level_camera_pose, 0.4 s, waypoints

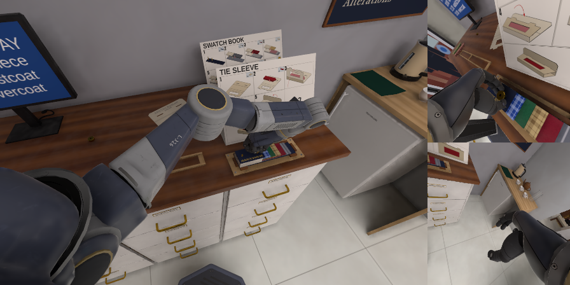R 498 365 -36, 0 100 0, 51 0 86, 63, tips 15 8 124, 24 85 125, 6 86 125, -10 40 66, -21 39 60. L 156 539 417, 0 100 0, 98 0 -22, 19, tips 15 -29 124, 24 -62 125, 6 -63 126, -10 -43 56, -22 -42 51. Base. Head 21 50. Camera 603, 0 77 64, 100 0 0
R625591241500600500551500586063t500500500i500500500m500500500r500500500l500500500 L539635354500600500598500478019t500500500i500500500m500500500r500500500l500500500 B500500500 E500500

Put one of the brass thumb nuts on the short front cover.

R625591241500600499551500586062 L539635354500600500558500419004t501493498i499505498m500502499r500500501
